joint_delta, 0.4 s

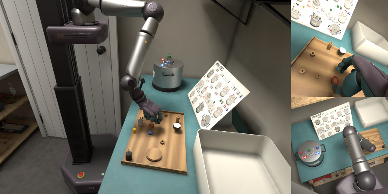R joints 17 96 -36 95 -30 -58 55, 397 -291 836, 5 11 -99, 90 -44 0, 37, tips 15 21 124, 24 72 125, 6 73 125, -10 40 66, -22 39 59. Torso joints 939. Base. Camera 285 -992 1394, 9 85 -51, 100 -8 4

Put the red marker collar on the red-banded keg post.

R510514503482508506500501t500500500i500500500m500500500r500500499l500500500 B500500500
